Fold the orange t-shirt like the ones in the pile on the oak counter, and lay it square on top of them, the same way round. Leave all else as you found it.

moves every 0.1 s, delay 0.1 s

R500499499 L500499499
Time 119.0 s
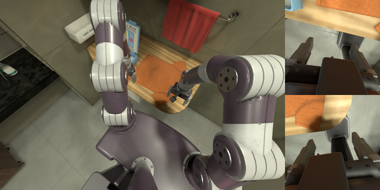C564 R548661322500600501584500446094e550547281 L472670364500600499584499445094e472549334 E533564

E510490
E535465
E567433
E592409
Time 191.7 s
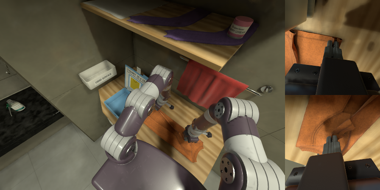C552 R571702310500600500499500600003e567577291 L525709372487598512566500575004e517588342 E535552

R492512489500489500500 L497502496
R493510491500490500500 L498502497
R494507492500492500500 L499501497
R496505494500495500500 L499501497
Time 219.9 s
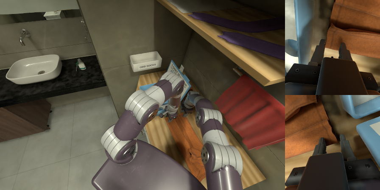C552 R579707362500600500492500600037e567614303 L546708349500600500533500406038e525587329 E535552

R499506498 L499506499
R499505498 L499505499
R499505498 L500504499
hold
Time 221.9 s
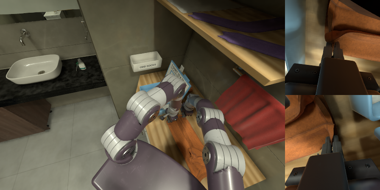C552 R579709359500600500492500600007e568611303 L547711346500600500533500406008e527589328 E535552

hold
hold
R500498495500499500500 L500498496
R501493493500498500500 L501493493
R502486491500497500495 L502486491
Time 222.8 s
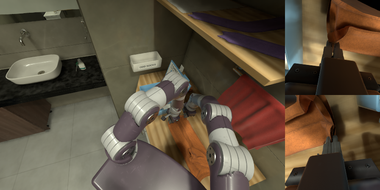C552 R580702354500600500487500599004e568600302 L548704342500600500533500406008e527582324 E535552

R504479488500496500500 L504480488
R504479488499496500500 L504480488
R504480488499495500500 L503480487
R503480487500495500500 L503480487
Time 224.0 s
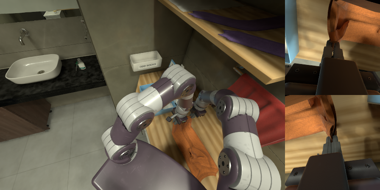C552 R583683344500600500474500596004e570579294 L552685331500600500533500406008e523566313 E535552

L499499499
B496494500
B487483500
B478471500
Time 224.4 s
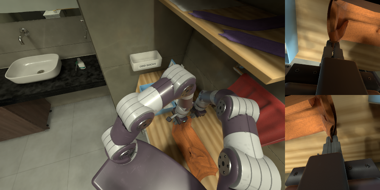C552 R584683343501600500474500596004e570579293 L552685330500600499533499406008e524565312 E535552

B471462499
B467456499
B466454499
B467457499
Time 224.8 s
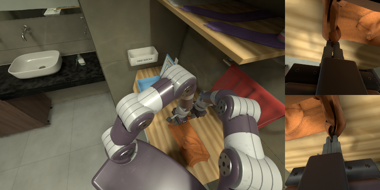C552 R583683344500600501474500596004e569578297 L552684331500600500533500406008e522565316 E535552

B472463499
B479472499
B489484500
hold
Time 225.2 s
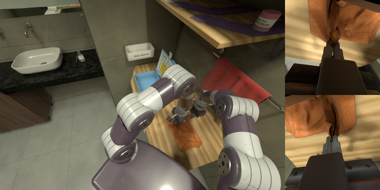C552 R583683345500600501474499596004e569579297 L551684332500600500533500406008e523566316 E535552

R497500503499500500500
hold
R500499499
hold
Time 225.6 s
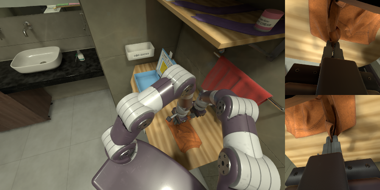C552 R584683343500600499474501596004e570579293 L552685331500600500533500406008e524566312 E535552

hold
hold
hold
hold
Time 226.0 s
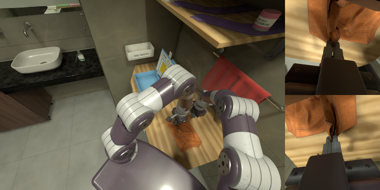C552 R583683344500600500474500597004e570579294 L552685331500600500533500406008e523566313 E535552

hold
hold
hold
hold
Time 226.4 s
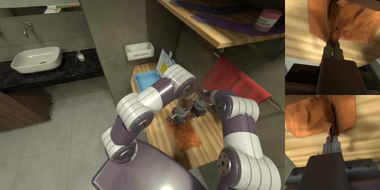C552 R583683344500600500474500596004e570579294 L552685331500600500533500406008e523566313 E535552

hold
hold
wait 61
R501502496500499500500 L500502496
R502505491 L502505491
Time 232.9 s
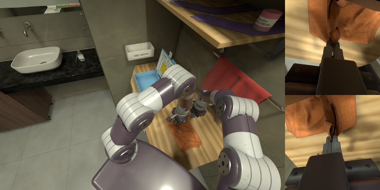C552 R584683344500600500474500596004e570579294 L552685331500600500533500406008e524566313 E535552

R503508487500498500500 L503508487
R504510484500496500500 L504510484
R505511483500496500500 L504511482
R505512482500497500500 L504512482
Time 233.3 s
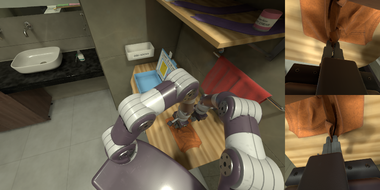C552 R585687338500600500470500595004e571579293 L553689326500600500533500406008e526568311 E535552

R505511482501496500500 L505512482
R505511483501496500500 L505511482
R505511483500497500500 L504511482
R504511482499497500500 L504512482
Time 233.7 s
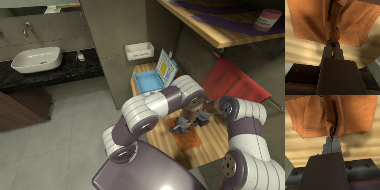C552 R588693331500600500465499594004e574580292 L555694318500600500533500406008e530572307 E535552

R504511483500497500500 L504512483
R505511482500497500500 L504511483
R505511482500497499500 L504511482
R505511483500497499500 L505511482
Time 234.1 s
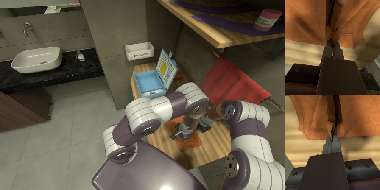C552 R590698324500600500461500592004e576581290 L557700311500600500533500406008e534576303 E535552

R504511483 L504511482
R504510483500498500500 L504511483
R503508486500498500500 L503509485
R502505489500498500500 L502506489
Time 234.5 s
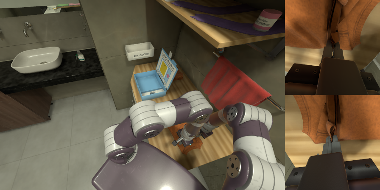C552 R592703317500600500458500591004e579583289 L559705304500600500533501406008e538580299 E535552

R501502494
R500500498
hold
L499500499
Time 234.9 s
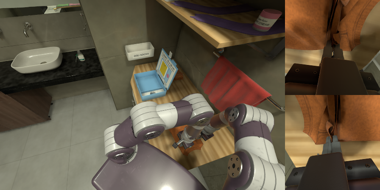C552 R593704315500600500457500590004e580584289 L560706302500600500533500406008e539582297 E535552

hold
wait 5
R500496498 L500496497
R500493496 L501493495
R501494494 L501494493
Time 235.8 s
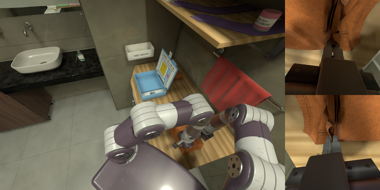C552 R593704315500600500457500590004e580583288 L560705302500600500533500406008e539581296 E535552

R501497492 L502498492
R502501492 L503501492
R502504493 L503504492
R501505494 L501505494
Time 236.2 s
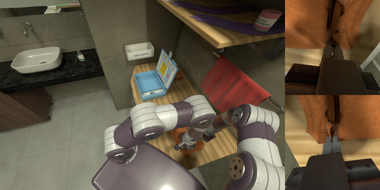C552 R594703312500600500457500590004e581582287 L561704299500600500533500406008e539580294 E535552

R500504496500500500513 L500505496500500500509
R500502496 L500503496
R500501496500500500523 L500500495500500499510
R501499495 L501499494
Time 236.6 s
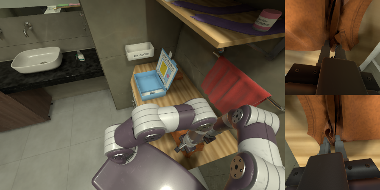C552 R594705310500600500457500590017e582583287 L562706297500600500533501406017e540582293 E535552

R501499493500500499503 L502499492499500500503
R502498491 L503499490
R502498490 L503498489500500500500
R503496489 L503496488
